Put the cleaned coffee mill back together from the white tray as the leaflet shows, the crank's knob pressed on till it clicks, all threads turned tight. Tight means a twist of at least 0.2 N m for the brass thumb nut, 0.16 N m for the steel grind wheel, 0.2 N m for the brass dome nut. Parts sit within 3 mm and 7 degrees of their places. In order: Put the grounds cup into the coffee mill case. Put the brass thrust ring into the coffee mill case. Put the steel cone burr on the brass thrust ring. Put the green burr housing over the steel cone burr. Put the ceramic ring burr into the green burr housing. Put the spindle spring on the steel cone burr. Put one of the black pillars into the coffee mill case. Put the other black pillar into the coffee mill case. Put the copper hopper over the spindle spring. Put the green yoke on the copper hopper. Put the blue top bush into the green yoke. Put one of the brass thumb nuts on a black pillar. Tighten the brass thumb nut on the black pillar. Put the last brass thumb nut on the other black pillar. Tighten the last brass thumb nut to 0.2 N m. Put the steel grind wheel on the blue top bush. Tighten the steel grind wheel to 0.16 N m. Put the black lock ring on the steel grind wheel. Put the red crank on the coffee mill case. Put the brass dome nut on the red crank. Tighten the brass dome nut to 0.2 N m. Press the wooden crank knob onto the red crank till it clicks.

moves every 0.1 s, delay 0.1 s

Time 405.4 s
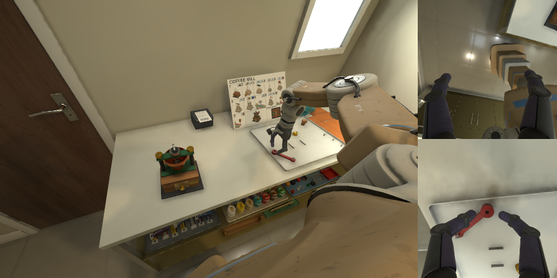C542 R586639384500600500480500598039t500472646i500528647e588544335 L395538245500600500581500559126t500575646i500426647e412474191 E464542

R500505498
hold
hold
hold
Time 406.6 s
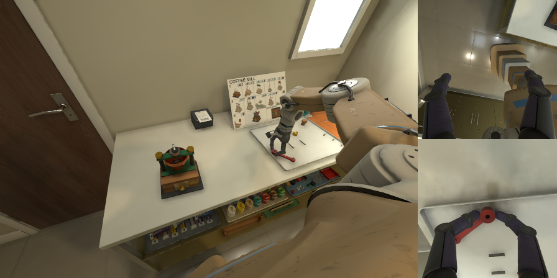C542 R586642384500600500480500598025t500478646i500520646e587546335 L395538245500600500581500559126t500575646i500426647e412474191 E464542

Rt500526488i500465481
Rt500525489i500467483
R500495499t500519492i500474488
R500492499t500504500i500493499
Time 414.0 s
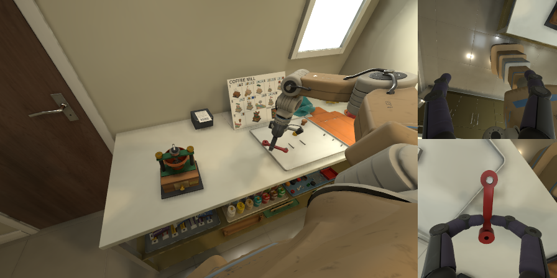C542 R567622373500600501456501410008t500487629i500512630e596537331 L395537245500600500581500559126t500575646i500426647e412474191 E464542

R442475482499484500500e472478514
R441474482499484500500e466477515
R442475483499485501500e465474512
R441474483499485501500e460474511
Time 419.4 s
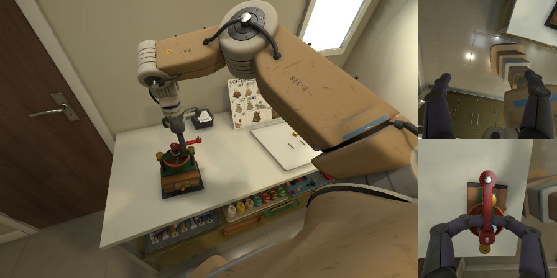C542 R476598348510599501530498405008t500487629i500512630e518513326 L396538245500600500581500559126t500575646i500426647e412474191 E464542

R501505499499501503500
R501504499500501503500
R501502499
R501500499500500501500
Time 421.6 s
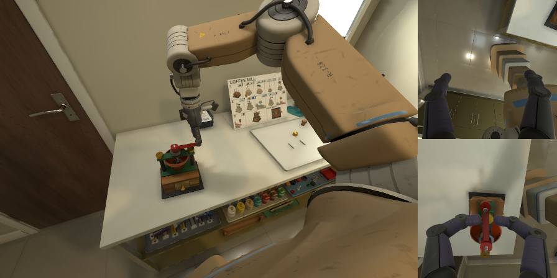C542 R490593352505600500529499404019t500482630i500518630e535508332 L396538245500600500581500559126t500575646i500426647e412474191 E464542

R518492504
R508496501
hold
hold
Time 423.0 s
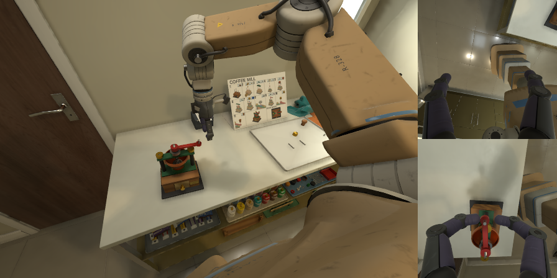C542 R498589354506600500529498404027t500478634i500522634e542506333 L396538245500600500581500559126t500575646i500426647e412474191 E464542

Rt500462505i500538505
Rt500475499i500526499
Rt500488498i500514498
hold
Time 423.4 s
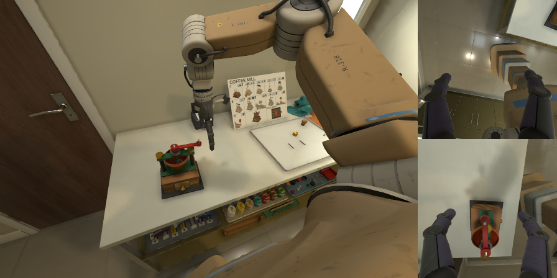C542 R498589354506600500529498404124t500429647i500570648e542506333 L396538245500600500581500559126t500575646i500426647e412474191 E464542

Rt500498499
R507501501500504500500t500512500i500488500
R517505504500510501500e513503504
R532511507500518501500t500512499i500490499
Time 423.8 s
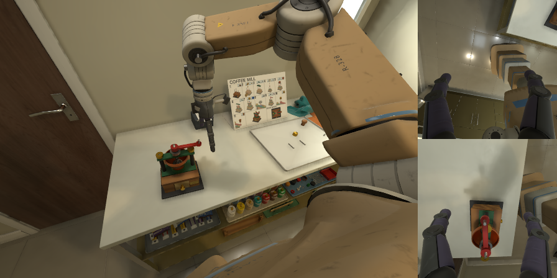C542 R498589355506600500527498404126t500429647i500571647e543506333 L396538245500600500581500559126t500575646i500426647e412474191 E464542

R545515511500526501500t500507499i500491499
R554519514500532501500t500505499i500490499
R556520515501534501500t500505500i500489500
R557520515501535500500t500505500i500488500
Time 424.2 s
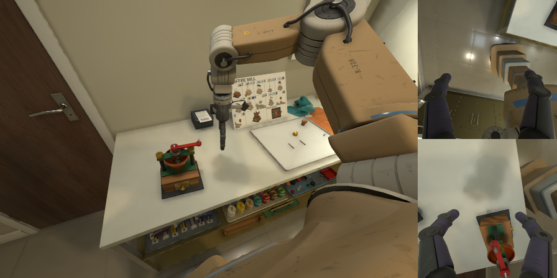C542 R515596359504600498492498400098t500442646i500556647e559511336 L396538245500600500581500559126t500575646i500426647e412474191 E464542

R558520514501535500500t500507500i500487500
R559520514501535500500t500508500i500488500e541518495
R556519514501534500500t500508500i500488500e536517493
R557520515501533500500t500508500i500488500e533518492
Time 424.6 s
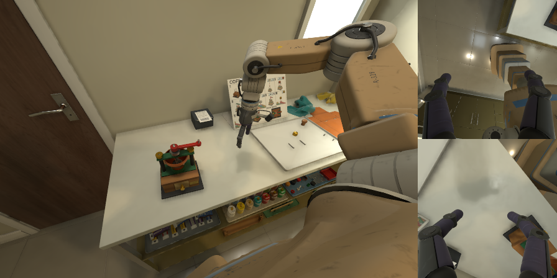C542 R539605366502600497445499416076t500450646i500542646e578519336 L396538245500600500581500559126t500575646i500426647e412474191 E464542

R557520515501531500500t500508500i500488500
R557520515501529500500t500508500i500495500
R557520514501529499500t500511500i500495500
R556519514501528499500t500512500
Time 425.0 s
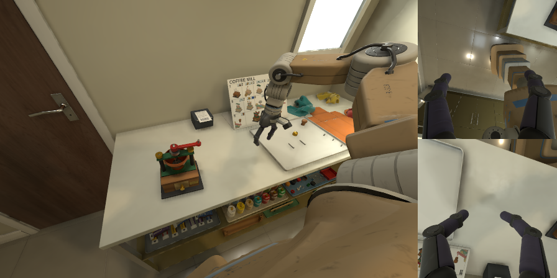C542 R563614373499600498413498450053t500460646i500530647e591527332 L396538245500600500581500559126t500575646i500426647e412474191 E464542

R556519515502528499500t500501500i500496499
R556519515502528499500t500506499i500486497e504519500
R554518514502527499500t500503499i500496499e498519503
R545515511501522499500t500512498i500488497e491516508
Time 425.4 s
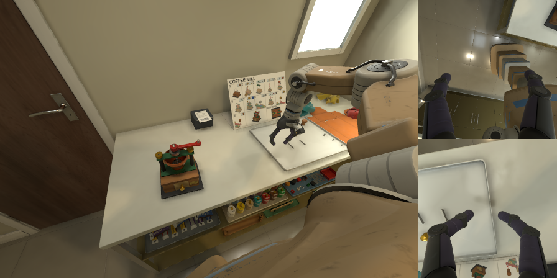C542 R586623379499600499401499489040t500467646i500525646e596535330 L395538245500600500581500559126t500575646i500426647e412474191 E464542

R533510509501517499500t500501500i500503501
R519506505501510499500t500500501i500507502
R508502502501504499500
Rt500499501
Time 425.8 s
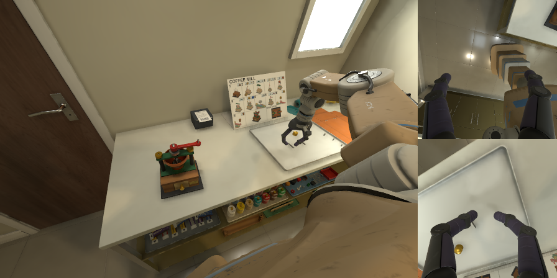C542 R601628383500600499401500515031t500473645i500521645e592540333 L395537245500600500581500559126t500575646i500426647e412474191 E464542

R499497498501500500500
hold
R499498498
hold
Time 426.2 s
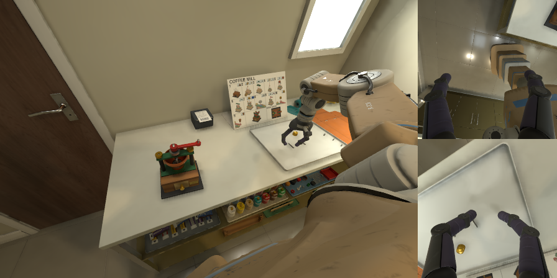C542 R602628384500600500401500516037t500472646i500526647e593540333 L395537245500600500581500559126t500575646i500426647e412474191 E464542

B499498501
B496493504
B493485508
B489478513
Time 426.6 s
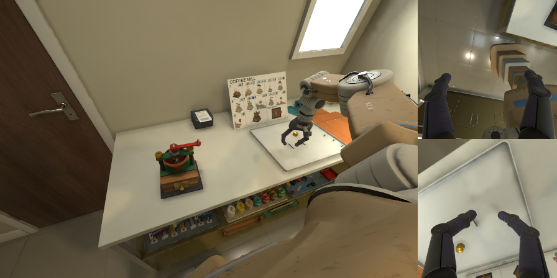C542 R602628384500600500401500516037t500472646i500527647e593540332 L396538245500600500581500559126t500575646i500426647e412474191 E464542

B485470517
R501499499 B482463521
B480458523
B478454526
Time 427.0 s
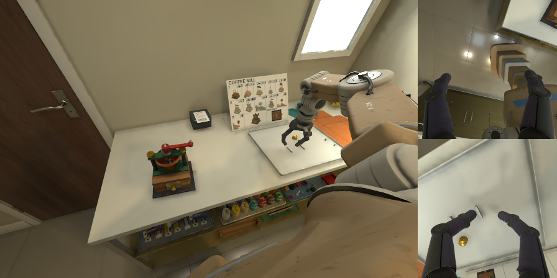C542 R602628384500600500401500516037t500472646i500527647e592540332 L396537245500600500581500559126t500575646i500426647e410474191 E464542

B476452528
B476450529
B476450528
B477451527
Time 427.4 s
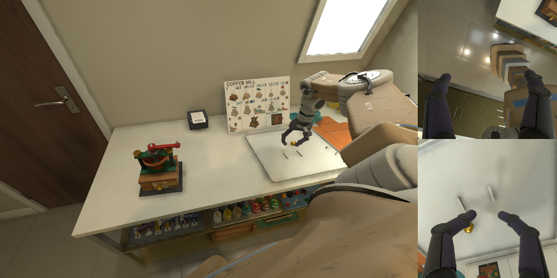C542 R602628384500600500401500516037t500472646i500527647e591540332 L396537245500600500581500559126t500575646i500426647e409474191 E464542

B478454525
B480458524
B481463521
B484469518
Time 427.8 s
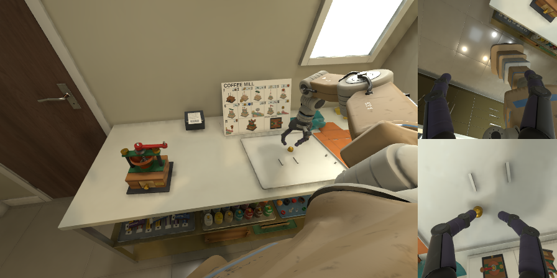C542 R602628384500600500401500516037t500472646i500527647e591540332 L395537245500600500581500559126t500575646i500426647e409474191 E464542

B488477513
B492484509
B496491505
hold
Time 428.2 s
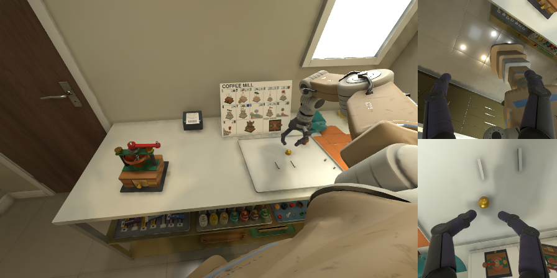C542 R601628384500600500401500516037t500472646i500527647e591540332 L395537245500600500581500559126t500575646i500426647e410474191 E464542

hold
hold
hold
hold
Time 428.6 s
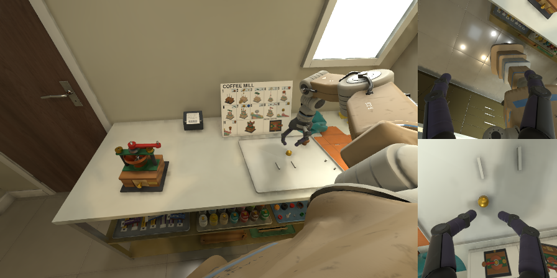C542 R602628384500600500401500516037t500472646i500527647e593540333 L395538245500600500581500559126t500575646i500426647e412474191 E464542

hold
hold
R502508495
R505518492500501500500
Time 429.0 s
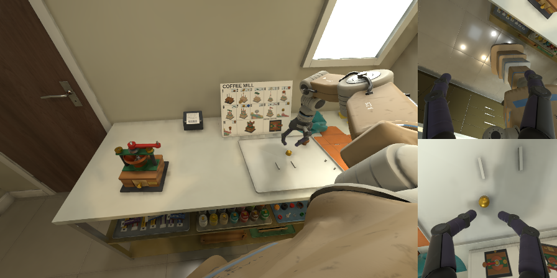C542 R602629384500600500401500516037t500472646i500527647e592540333 L395537245500600500581500559126t500575646i500426647e412474191 E464542

R505524493
R503524497e493519503
R500520499e491518504
R500513498e494512502
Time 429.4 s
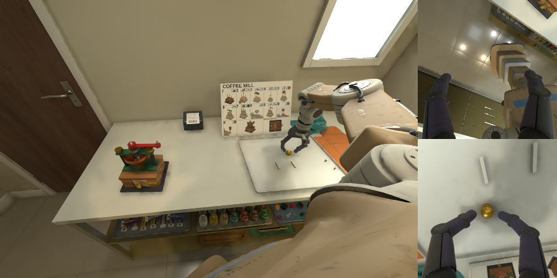C542 R604639382500600500401500517037t500472646i500527647e592545333 L395537245500600500581500559126t500575646i500426647e412474191 E464542

R499505498
hold
hold
hold
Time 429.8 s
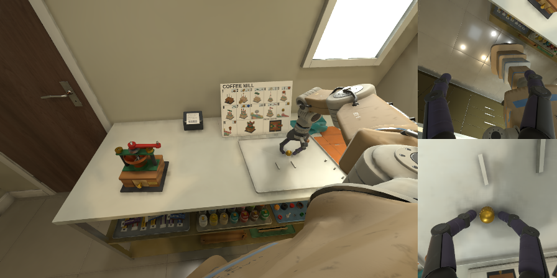C542 R604642382500600500401500516037t500472646i500527647e591548333 L395538245500600500581500559126t500575646i500426647e412474191 E464542

hold
hold
R499497498 L500499498
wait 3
Rt500511500i500489500
Rt500505499i500492498
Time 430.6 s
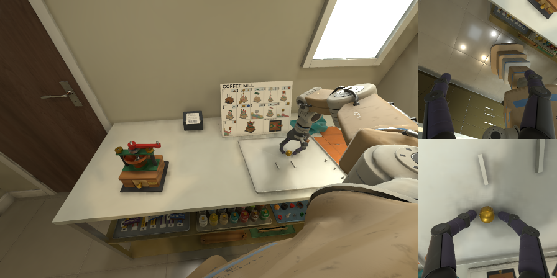C542 R604642382500600500401500517037t500472646i500527647e591548333 L395538245500600500581500559126t500575646i500426647e412474191 E464542

Rt500504500i500496500
Rt500501500i500497500
Rt500510497i500487496
Rt500518493i500476490
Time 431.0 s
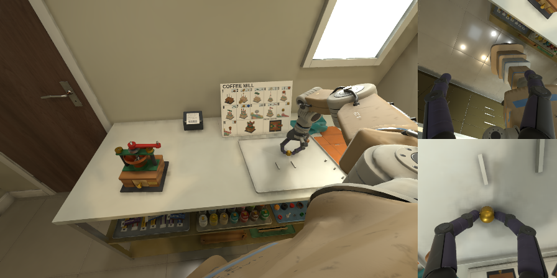C542 R604642382500600500401500516025t500479646i500520646e591548333 L395538245500600500581500559126t500575646i500426647e412474191 E464542

Rt500522490i500470485
Rt500520491
R500495498t500520492
R500491498
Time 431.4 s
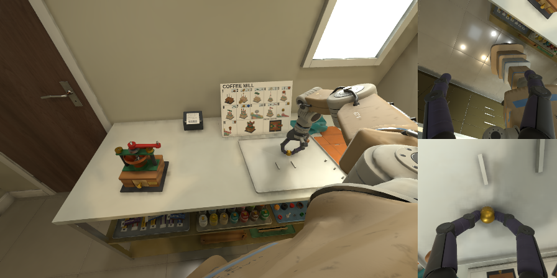C542 R604642382500600500401500516018t500482645i500517646e591548333 L395538245500600500581500559126t500575646i500426647e412474191 E464542

R498489498500498500500
R494489497500495500500
R487488496500487499500
R477486493500477500500
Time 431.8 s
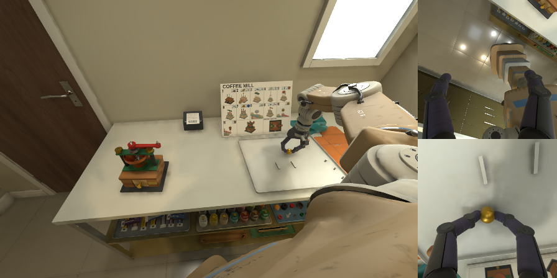C542 R603639382500600500401500513018t500482645i500517646e593546332 L395538245500600500581500559126t500575646i500426647e412474191 E464542

R469484491500469500500
R466482490500466500500
R465482491500465500500
R465483491500464501500
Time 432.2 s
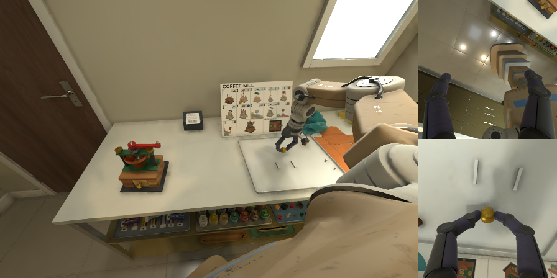C542 R591633379501600500404501474018t500482645i500517646e597542330 L395538245500600500581500559126t500575646i500426647e412474191 E464542

R465483491500463501500
R465482491500464500500
R465482491500465500500
R465483490499465500500e488490507
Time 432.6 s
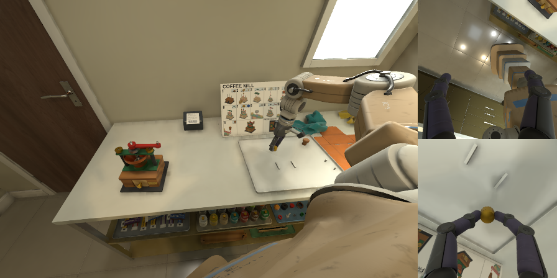C542 R577627376500600501430501429018t500482645i500517646e597539330 L395538245500600500581500559126t500575646i500426647e412474191 E464542

R465483490499464500500e485488508
R466482491500464500500
R466482491500465500500
R466483491499465500500
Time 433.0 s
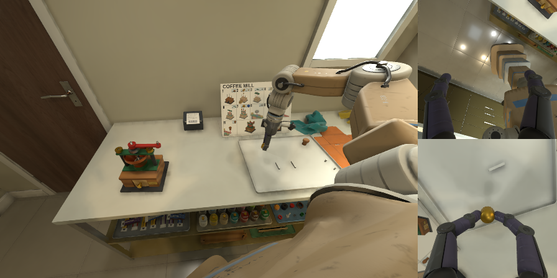C542 R563620373500600501474501403018t500482645i500517646e593534332 L396538245500600500581500559126t500575646i500426647e412474191 E464542

R464483491499464501500e479487509
R465483491500464501500e479482507
R465482491500464500500
R466482491500464500500
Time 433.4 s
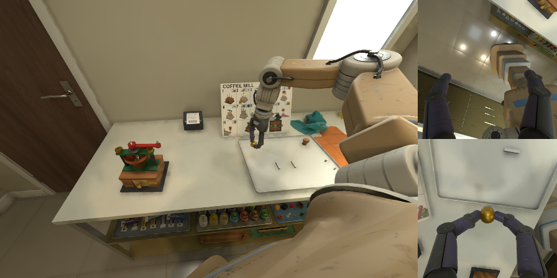C542 R548614370500600500525500403018t500482645i500517646e586529335 L396537245500600500581500559126t500575646i500426647e412474191 E464542

R464482490500465500500
R461481490500465500500
R459479490500465500500e466478503
R458479489499465501500e464476501
